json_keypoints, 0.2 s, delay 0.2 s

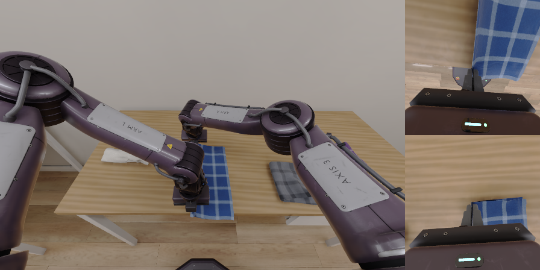R 647 35 871, 38 0 -92, 0 -100 0, 3. L 341 35 871, 0 0 -100, 1 -100 0, 2. Base. Head 0 45. Camera 138 0 1444, 70 0 -71, 0 -100 0
{"right": {"points": [601.5, 34.8, 982.0, 647.2, 45.9, 871.0, 647.1, 23.3, 871.1]}, "left": {"points": [341.3, 34.6, 990.8, 341.2, 23.6, 870.8, 341.0, 45.7, 870.8]}, "base": [0.0, 0.0, 0.000], "head": [-0.002, 0.786]}

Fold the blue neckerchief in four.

{"right": {"points": [599.3, 82.1, 952.4, 647.5, 93.6, 842.5, 647.6, 69.9, 842.7]}, "left": {"points": [341.0, 81.0, 960.4, 340.8, 69.2, 840.4, 340.6, 92.8, 840.4]}, "head": [-0.001, 0.786]}
